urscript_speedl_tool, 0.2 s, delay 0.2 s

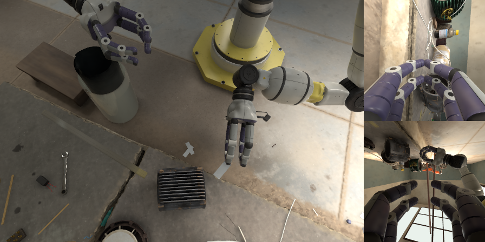R -142 536 513, 75 17 -63, 64 0 77, 39, tips 29 -33 235, 29 33 235, -29 33 235, -29 -33 234. L 223 804 197, -13 35 -93, -11 -93 -34, 0, tips 29 9 236, 29 -10 236, -29 -10 236, -29 10 236. Camera 1072, 1 91 41, 100 -1 0

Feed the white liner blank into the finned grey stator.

speedl(in_tool([0.000, 0.000, 0.000, 0.00, 0.00, 0.00]), a=5) # right
rq_move(205) # right
set_thumb([0.000, 0.000, 0.000]) # right
set_index([0.000, 0.000, 0.000]) # right
set_middle([0.000, 0.000, 0.000]) # right
set_ring([0.000, 0.000, 0.000]) # right
speedl(in_tool([0.021, 0.040, 0.021, 0.66, -0.12, -0.08]), a=5) # left
rq_move(255) # left
set_thumb([0.000, 0.000, 0.000]) # left
set_index([0.000, 0.000, 0.000]) # left
set_middle([0.000, 0.000, 0.000]) # left
set_ring([0.000, 0.000, 0.000]) # left
